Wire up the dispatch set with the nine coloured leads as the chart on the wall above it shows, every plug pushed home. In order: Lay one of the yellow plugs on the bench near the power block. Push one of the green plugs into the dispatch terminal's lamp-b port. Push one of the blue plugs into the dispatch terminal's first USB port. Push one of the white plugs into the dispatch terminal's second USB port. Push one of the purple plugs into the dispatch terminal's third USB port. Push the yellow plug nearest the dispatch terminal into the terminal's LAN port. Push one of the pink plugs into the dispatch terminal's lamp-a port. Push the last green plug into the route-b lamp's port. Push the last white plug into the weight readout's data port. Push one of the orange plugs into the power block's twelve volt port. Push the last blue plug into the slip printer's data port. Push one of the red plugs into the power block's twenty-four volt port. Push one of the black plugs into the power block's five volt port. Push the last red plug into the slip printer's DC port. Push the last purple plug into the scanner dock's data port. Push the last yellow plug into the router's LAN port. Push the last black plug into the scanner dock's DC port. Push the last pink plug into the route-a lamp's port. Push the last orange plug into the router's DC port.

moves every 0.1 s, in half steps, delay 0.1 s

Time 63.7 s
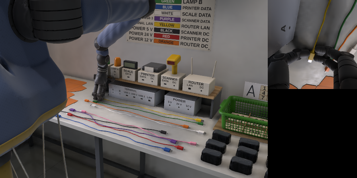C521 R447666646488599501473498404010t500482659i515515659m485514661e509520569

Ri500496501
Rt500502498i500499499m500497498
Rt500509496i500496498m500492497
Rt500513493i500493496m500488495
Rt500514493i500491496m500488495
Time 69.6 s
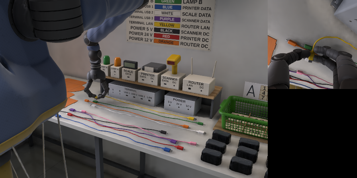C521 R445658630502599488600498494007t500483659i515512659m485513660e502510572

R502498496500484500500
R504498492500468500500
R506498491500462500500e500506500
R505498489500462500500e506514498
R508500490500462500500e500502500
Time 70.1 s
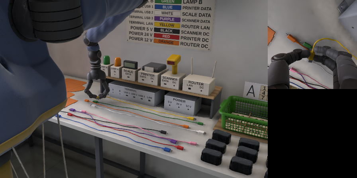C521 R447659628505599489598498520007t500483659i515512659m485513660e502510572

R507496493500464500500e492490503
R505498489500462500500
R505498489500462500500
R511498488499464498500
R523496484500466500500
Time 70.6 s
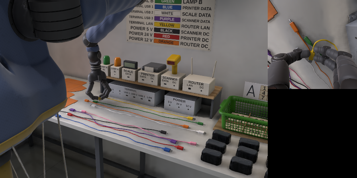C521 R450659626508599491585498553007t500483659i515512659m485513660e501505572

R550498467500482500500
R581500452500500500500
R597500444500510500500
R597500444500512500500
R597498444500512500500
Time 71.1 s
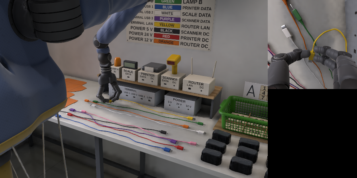C521 R471659615508599492583497555007t500483659i515512659m485513660e519501562

R596500445499512498500
R596500445499512498500e570494446
R594500446498510501500e569490442
R596498445498510501500
R596498445499512498500
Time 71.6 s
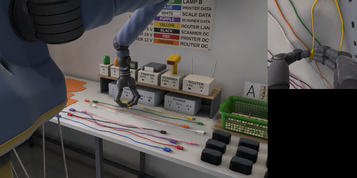C521 R497660600507599491589498546007t500483659i515512659m485513660e539498546

R592504447499512498500e584532421
R587506453499512498500e593564410
R580514461499512498500e574556424
R564518472499510498500
R537518484499506498500
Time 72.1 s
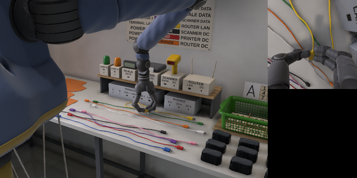C521 R520663589506599490593498537007t500483659i515512659m485513660e557507527

R519516492
R508510497502502499500
R502506499
hold
hold
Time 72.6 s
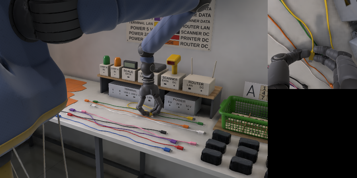C521 R523666588506599490594497535007t500483659i515511658m485513660e559509525

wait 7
Rt500511494i500495498m500490495
Rt500502498i500503501m500499498
Rt500493501i500511502m500508499
Rt500491502i500513503m500511500
Rt500490502i500513503m500511500
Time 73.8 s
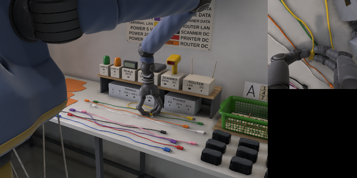C521 R523666588507599490594497535014t500480659i515515657m485517660e559509525

Rt500494501i500512503m500505500
Rt500496500i500510503
Ri500508503
Rt500499499i500507503
Rt500501499
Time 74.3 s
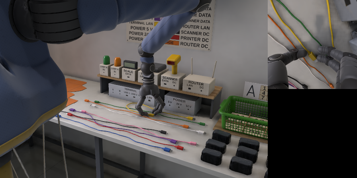C521 R523666588507599490594497535030t500473659i515524659m485525660e559509525

hold
Rt500502500
Ri500505503
Ri500505504
Ri500506503
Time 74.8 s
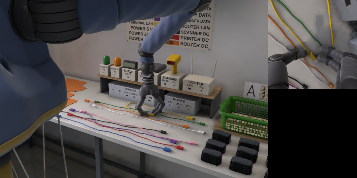C521 R523666588507599491594497535028t500474659i515525659m485525660e559509525

R499490498t500501499i500501501m500499500
R499474498t500503499i500499500m500497499
R497468500t500500501i500497500m500499500
R496472501t500499501
R496480501
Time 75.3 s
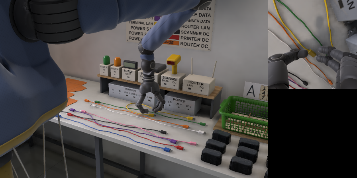C521 R523661588506599490594497535026t500475659i515524660m485523660e559506524

R497486500t500499500m500501501
hold
Rm500501500
hold
hold
R491476491
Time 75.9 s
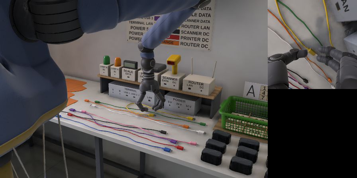C521 R523659588506599490594497535027t500474659i515524660m485524660e559505524

R486456483500502500500t500501500
R474444487500510500500t500503499i500498499m500498500
R461446496500522500500t500501500i500499500m500500501
R454466511499532498500t500502499i500498499m500499499e485492520
R453488523497536500500t500500501i500499500m500499500
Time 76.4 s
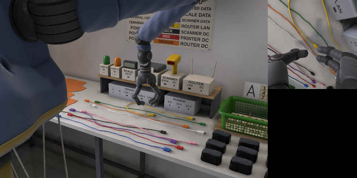C521 R516648586505599490598497521025t500476658i515523660m485523660e559499522

R452498529498536501500t500499500
R452500526500536500500t500499500
R454498525502538499500
R454496525500538500500
R453496523500538500500
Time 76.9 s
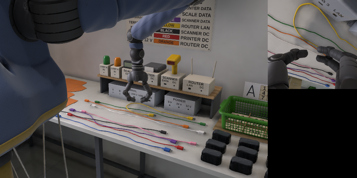C521 R504648594501599488599497486024t500476658i515522660m485522660e555504530

R454498525500538500500
R454498528502538499500
R452498526500536500500
R452498526500536500500
R454498525502538499500e482518523
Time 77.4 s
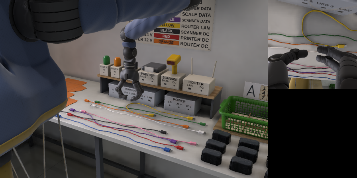C521 R491648601497599488588497452024t500476658i515522660m485522660e550509536

R454498525502538499500
R452496526500538500500
R452498526501538502500
R454498525502536499500
R453498523502536499500
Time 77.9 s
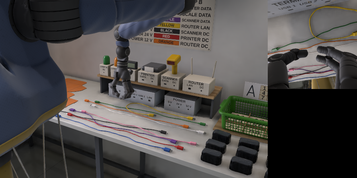C521 R479648608493599490565497424024t500476658i515522660m485522660e546514541

R452498526500538500500
R452498526501538502500
R451498525501538502500
R454498525502538499500
R454498525502536499500
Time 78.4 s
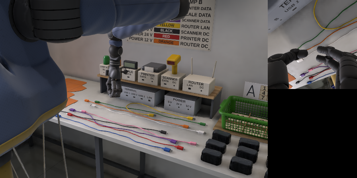C521 R467648616490599493535497406024t500476658i515522660m485522660e541520546

R451498525500536500500
R453498523500538500500e478520521
R454498525502538499500e476516522
R451498525502538499500
R454498525502536499500
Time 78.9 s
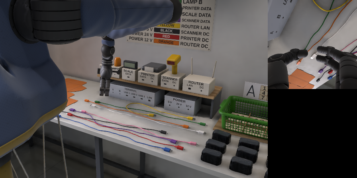C521 R455648623489599497500497400024t500476658i515522660m485522660e534525552

R456506524500536500500
R462526519500530500500
R472544515503522500500
R480546507503512500500
R491532501
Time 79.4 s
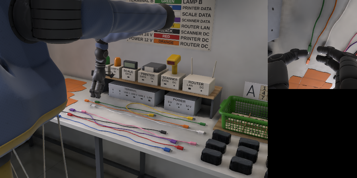C521 R446656628488599500476497403024t500476658i515522660m485522660e529534556

R497518500
R497508500
hold
hold
hold
R502500499499504496500
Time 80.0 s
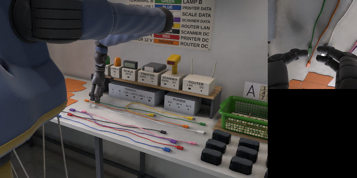C521 R446659628488599500476497403024t500476658i515522660m485522660e528536556

R506502501499506491500
R505504504499508488500
R505506504501508487500
R506508501499508488500
R506510501499506488500
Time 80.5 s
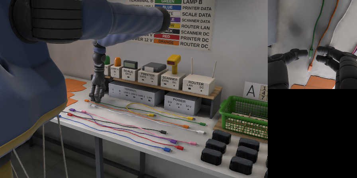C521 R448661628496600500470499405024t500476658i515522660m485522660e524536559

R503512500
R499512498
R499508498
R498504501
R501500509
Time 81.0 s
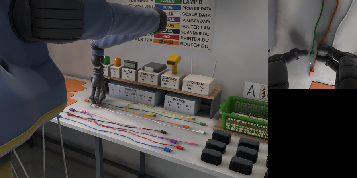C521 R449664629500600500468500405024t500476658i515522660m485522660e522537561

R505498518
R508498521
R505498518e487496509
R504498512
R502494506
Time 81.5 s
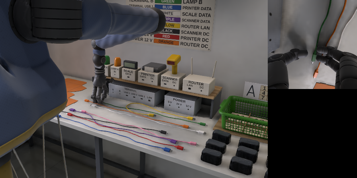C521 R451665633500600500468500405024t500476658i515522660m485522660e520536562

R498486497
R493474493500498503500
R491476494500496507500
R493484500502492510500
R494490502501490512500
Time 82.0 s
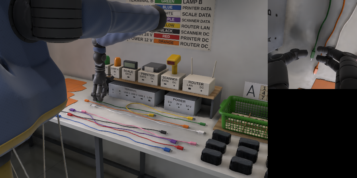C521 R450661633497600500470499405024t500476658i515522660m485522660e523534560

R492490503501492512500
R494492502501494509500
R496494501499496506500
R497496500500498503500
R497496500
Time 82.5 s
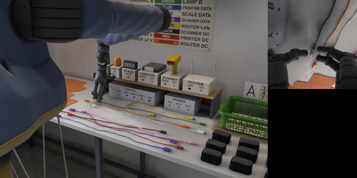C521 R449659634489599500476497403024t500476658i515522660m485522660e526535558

R497496500501500502500
hold
hold
hold
R497498500499498498500
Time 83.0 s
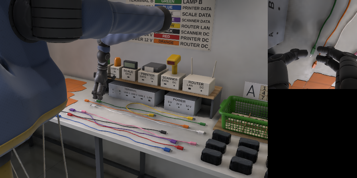C521 R449659634488599501476498403024t500476658i515522660m485522660e526535558

R497500500
hold
hold
hold
R496500498500504500500
R497504495498510501500
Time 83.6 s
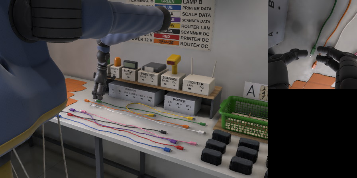C521 R449659634488599500476497403024t500476658i515522660m485522660e526535558

R495508493498514501500
R495510493500514503500
R495516496
R498520497500504500500
R496518498
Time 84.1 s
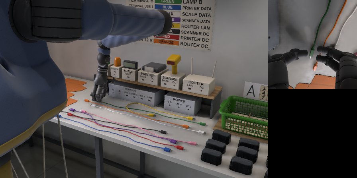C521 R448664633487599500467496406024t500476658i515522660m485522660e526539557

R497514500
R497508500
R499504498
Ri500501501
hold
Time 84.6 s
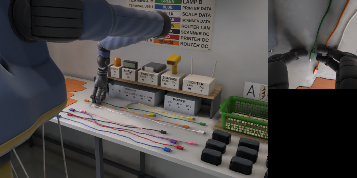C521 R448666633487599500467496406024t500476658i515522659m485522660e526541557

Rt500500501
hold
Ri500501502
Rt500500501
Ri500501502
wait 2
R498502497500502500500i500502502
R498500497t500504500i500497501m500496500
Rt500505500i500496501m500495500
Ri500495500m500495500
